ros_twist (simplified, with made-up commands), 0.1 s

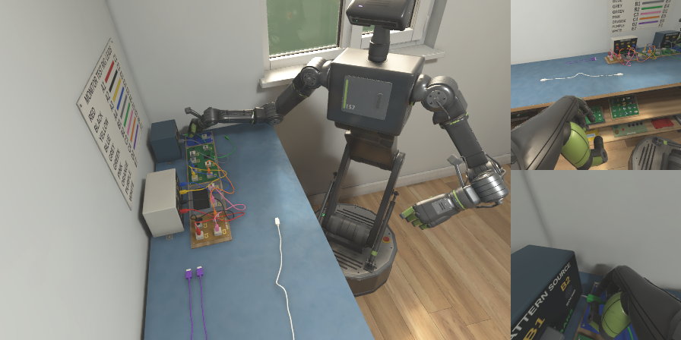R 265 -797 49, 43 -44 -79, -71 -70 1, 1, tips 18 35 107, 18 56 109, 6 46 62, -10 44 55, -22 42 50. L 361 258 137, -29 -41 -86, -82 57 0, 15, tips 17 -26 107, 17 -68 108, 7 -44 74, -10 -40 66, -21 -39 60. Base. Camera 1125 267 898, -61 -47 -65, -55 83 -9

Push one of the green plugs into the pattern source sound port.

right_twist: {linear: {x: 0.000, y: 0.000, z: 0.000}, angular: {x: 0.00, y: 0.00, z: 0.00}}
right_gripper: {position: 0.000}
right_thumb: {thumb_x: 0.000, thumb_y: 0.000, thumb_z: 0.000}
right_index: {index_x: 0.000, index_y: 0.000, index_z: 0.000}
right_middle: {middle_x: 0.000, middle_y: 0.000, middle_z: 0.000}
right_ring: {ring_x: 0.000, ring_y: 0.000, ring_z: 0.000}
right_little: {little_x: 0.000, little_y: 0.000, little_z: 0.000}
left_twist: {linear: {x: 0.000, y: 0.000, z: 0.000}, angular: {x: 0.00, y: 0.00, z: 0.00}}
left_gripper: {position: 0.016}
left_thumb: {thumb_x: 0.000, thumb_y: 0.000, thumb_z: 0.000}
left_index: {index_x: 0.000, index_y: 0.000, index_z: 0.000}
left_middle: {middle_x: 0.000, middle_y: 0.000, middle_z: 0.000}
left_ring: {ring_x: 0.000, ring_y: 0.000, ring_z: 0.000}
left_little: {little_x: 0.000, little_y: 0.000, little_z: 0.000}
cmd_vel: {linear: {x: 0.000, y: 0.000}, angular: {z: 0.00}}
